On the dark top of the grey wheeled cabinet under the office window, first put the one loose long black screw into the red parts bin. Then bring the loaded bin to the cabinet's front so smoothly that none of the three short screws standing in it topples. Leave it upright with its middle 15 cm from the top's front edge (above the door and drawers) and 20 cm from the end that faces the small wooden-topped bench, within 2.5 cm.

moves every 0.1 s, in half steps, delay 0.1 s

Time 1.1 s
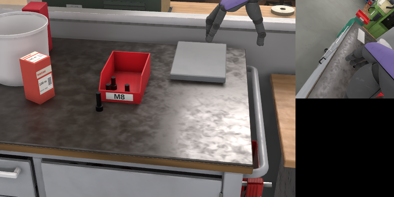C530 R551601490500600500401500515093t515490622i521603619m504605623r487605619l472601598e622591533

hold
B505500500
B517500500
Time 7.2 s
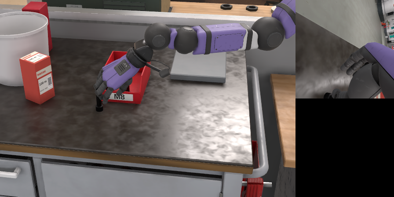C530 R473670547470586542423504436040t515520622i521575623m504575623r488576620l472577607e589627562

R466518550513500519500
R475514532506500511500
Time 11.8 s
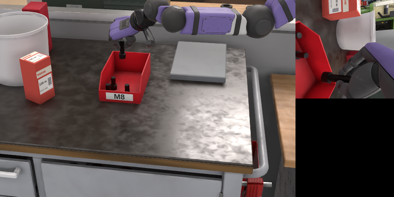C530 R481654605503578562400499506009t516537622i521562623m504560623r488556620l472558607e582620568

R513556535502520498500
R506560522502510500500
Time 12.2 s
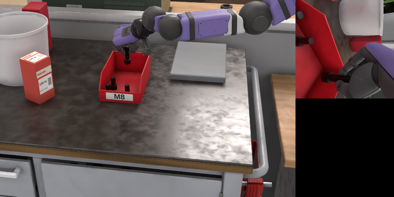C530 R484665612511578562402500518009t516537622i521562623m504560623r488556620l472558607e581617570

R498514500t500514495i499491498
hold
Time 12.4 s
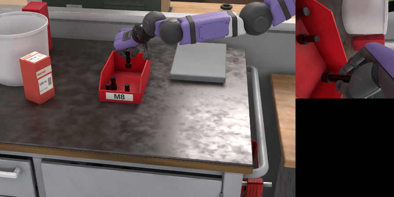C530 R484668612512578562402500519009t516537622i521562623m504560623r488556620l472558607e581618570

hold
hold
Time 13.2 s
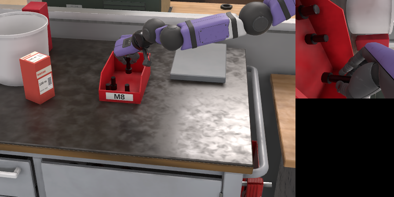C530 R484674612512578562402500519009t515537622i520561622m504560623r488556620l472558607e581618570

R498526500
R500518500
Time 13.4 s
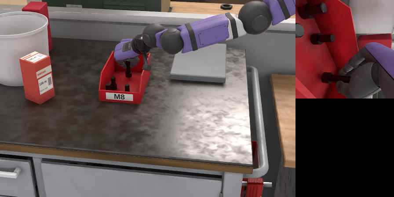C530 R484678612512578562402500519009t515537622i520561622m504560623r488556620l472558607e581618571

R498512500
R500508500
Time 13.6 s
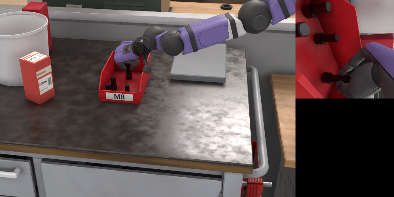C530 R484679612512578562402500518009t515537622i520561622m504560623r488556620l472558607e580617571

hold
R500502500
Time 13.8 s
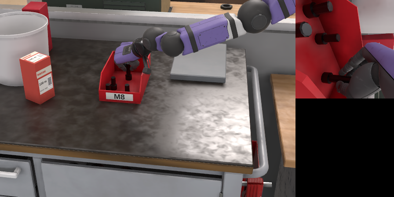C530 R484680612512578562402500519009t515537622i520561622m504560623r488556620l472558607e580617571

hold
hold
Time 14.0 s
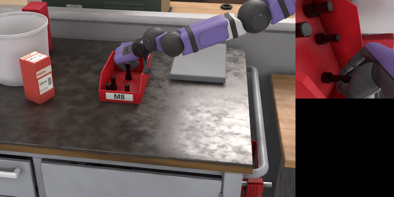C530 R484680612512578562402500518009t514537622i520561622m504560623r488556620l472558607e580617571

Rt501511496i500494499m501495499
Rt500504499i500498500m500498500
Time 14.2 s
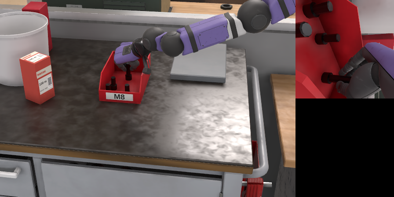C530 R484680612512578562402500519009t514537622i520561622m504560623r488556620l472558607e580617571

Rt500499500i500501500m500501500r500501500l500501500
Rt500498499i500502500m500502499r500503500l500502500
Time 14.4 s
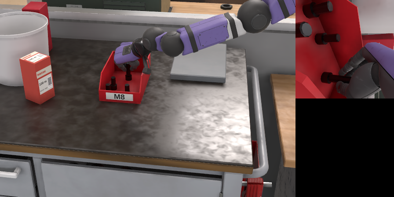C530 R484680612512578562402500518010t514536622i521561623m504560623r488556620l472558607e580617571

Rt500497499i500503500m500503499r500504500l500504500
Rt500496500i500504501m500504500r500505500l500505500
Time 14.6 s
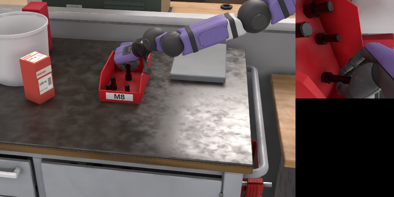C530 R484680612512578562402500518013t514534622i521562623m504562623r488557620l472559607e580617571

Rt501491500i500509500m500508500r500509499l499510500
R500500500i500505500m500506500l500509500
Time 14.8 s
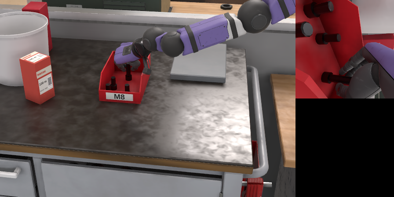C530 R484680612512578562402500518019t514532622i521566623m504565623r488561620l472563607e580617571

Rt501495500r500508500l501506500
hold
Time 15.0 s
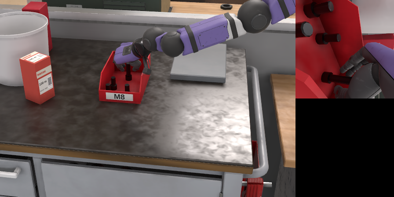C530 R484680612512578562402500518029t515526622i521570623m504569623r488567619l472570608e580617571

R500498500t500497500i500503499m500502500r500505500l501501500
R500492500i500503500r500503500l501501500
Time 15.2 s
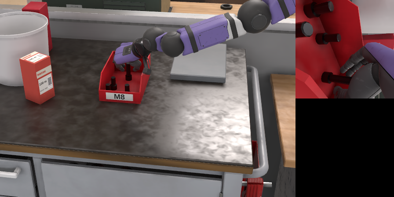C530 R484680612512578562402500518030t515525622i521570623m504570623r488570619l472571608e580617571

R500480498
R499460496l500501500
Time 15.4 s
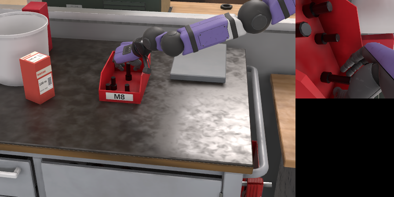C530 R484679612512578562402500518033t515523622i521572623m503571623r487572619l473571608e580617571

R499444494t500497500i500503500m501504500r500503500l500503500
R504432491497498504500
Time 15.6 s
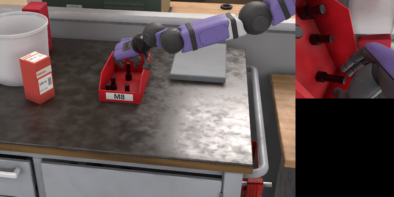C530 R484675611512578562402500518034t515523622i521573623m504572623r487573619l473572608e581618570

R511432486494494509500l500503500
R522454480491490516500m500501500l499503500
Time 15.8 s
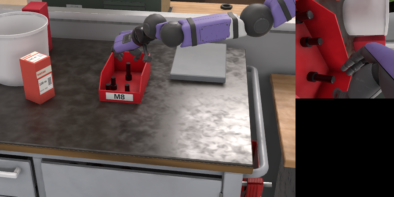C530 R484667610509579561402498517039t515521622i521575623m504575623r487575619l473574608e582619570

R531480478487488524500
R538498475484486527500
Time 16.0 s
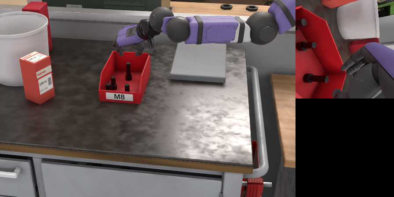C530 R486663608502581558401492514040t515520622i521575623m504575623r487575619l472576607e586626570

R540502475484486529500l500501500
R538504475484484531500
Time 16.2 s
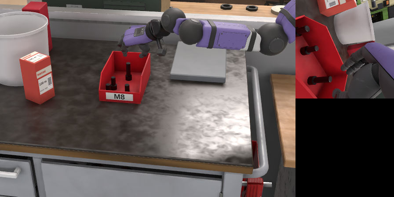C530 R490663605491584553402483509040t515520622i521575623m504575623r487575619l472577607e595635571

R537504477484484531500
R537504477484484529500
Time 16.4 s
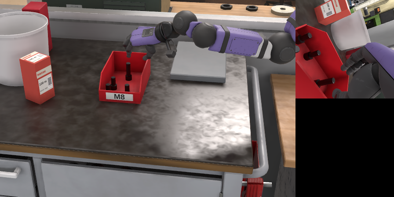C530 R493664602478585547404473505040t515520622i521575623m504575623r487575619l472577607e605643573

R535504476484486529500
R531506480485488526500
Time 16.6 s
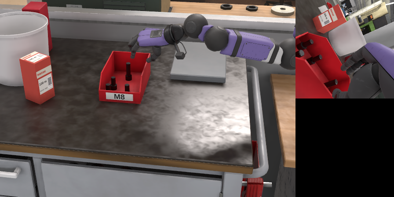C530 R496664599467585541407463502040t515520622i521575623m504575623r487575619l472577607e614650576

R526504483488488520500
R515502487491492515500
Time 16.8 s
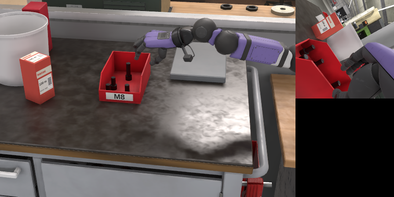C530 R499664597459584535410456500040t515520622i521575623m504575623r487575619l472577607e623654577

R510502492494494509500
R503502496
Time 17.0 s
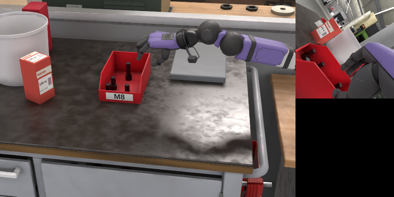C530 R501665596454583532413452499040t515520622i521575623m504575623r487575619l472577607e627656579

hold
hold
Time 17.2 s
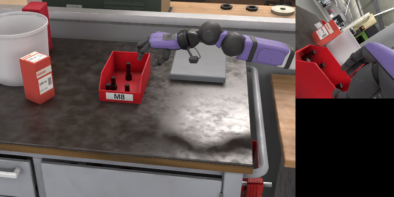C530 R501665596453582531413451499040t515520622i521575623m504575623r487575619l472577607e629656579

R500500500
hold
R500506500
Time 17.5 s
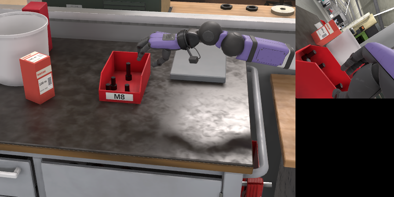C530 R501665595453582531413451498040t515520622i521575623m504575623r487575619l472577607e629656579

R498516500t500504500i500496500m500496500r500496500l500495500
R496530501i500495500m500495500r500495500
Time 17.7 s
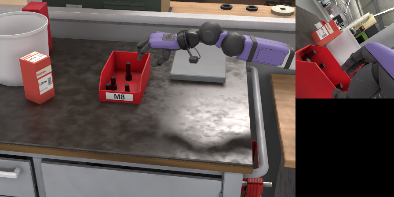C530 R501665595453582531413451498040t515520622i521575623m504575623r487575619l472577607e629656579

R494538501t500504500i500495500m500495500r500495500l500495500
R494542501t500503500i500495500m500495500r500495500l500492500
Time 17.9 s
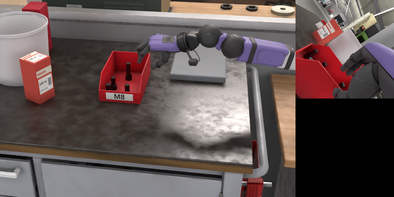C530 R500668595453583531413451498034t515523622i521572623m504572623r487572619l472573607e629656579

R496540501t500503500i500495500m500495500r500495500l500492500
R496532501t500503500i500495500m500495500r500495500l500494500
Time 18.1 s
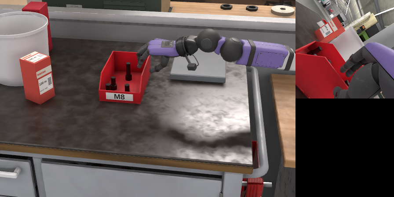C530 R500672596453582531413451499030t515525622i521569623m504569623r487569619l472570607e629656579

R496522501t500503500i500494499m500495500r500495500l500496500
R498510502t500504500i500498500m500495500r500495500l500497500
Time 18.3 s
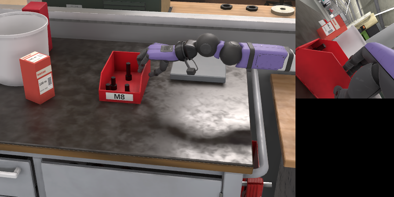C530 R499676596453583531413451498025t515527622i521566623m504566623r487566619l472565607e630656579

Rt500504500m500495500r500495500l500496500
Rt500504500i500501500m500495500r500495500
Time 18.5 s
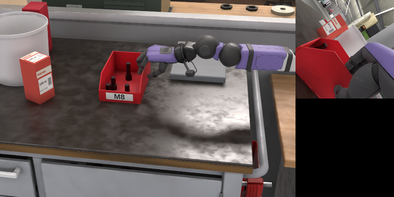C530 R499677596453582531413451498020t515528622i521564623m504563623r487563619l472563607e629656579

Rt500504500m500495500r500495500l501497500
Rt500504500m500495500r500495500l501498500
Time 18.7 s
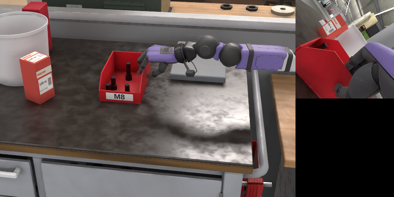C530 R499677596453582531413451498017t515531622i521566623m504560623r487560619l472561607e630656579

Rt500504500m500495500r500499500l500497500
Rt500504500m500495500l500497500
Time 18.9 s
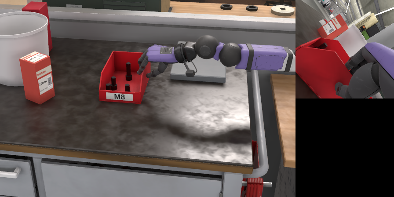C530 R499677596453582531413451498013t515533622i521566623m504556623r487557620l473559608e630656579

Rt500504500m500498500r500501500l500497500
Rt500503499i500495499r500499500l501500500
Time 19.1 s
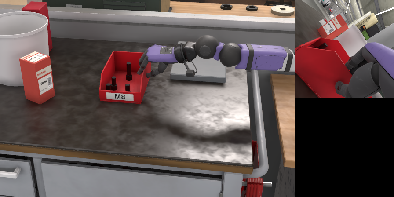C530 R499677596453582531413451498010t515535622i521566623m504554623r487557620l472558608e630656579

Rt501511495i500490498m500496497r500498499l500499500
R500502500t502518492i500487497m500493496r500497499
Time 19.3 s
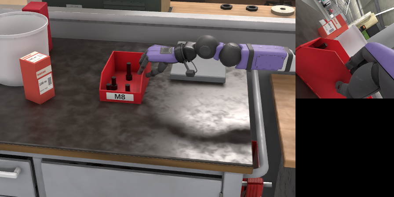C530 R499677596453583531413451498009t515536622i521565623m504555624r487557620l472557608e630656579

Rt502521490m500493496r501497499
R500502498l501498500
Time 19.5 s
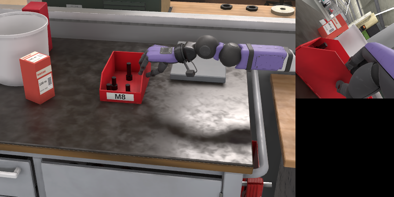C530 R499677596453583531413451499005t515537621i521561622m504553622r487556619l472557608e629656579

R505500495t503520491
R509498487
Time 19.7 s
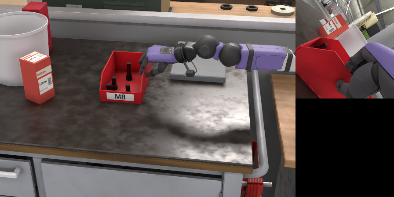C530 R499677596453583531413451499005t515538621i521561622m504553622r488556619l472556607e629656579

R517498475
R526496462500498502500
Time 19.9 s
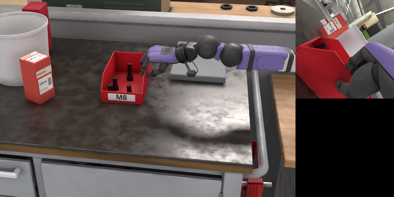C530 R500677594454583531413452499005t515537621i521561622m504553622r488556619l472556607e630657579

R536498450
R545498440
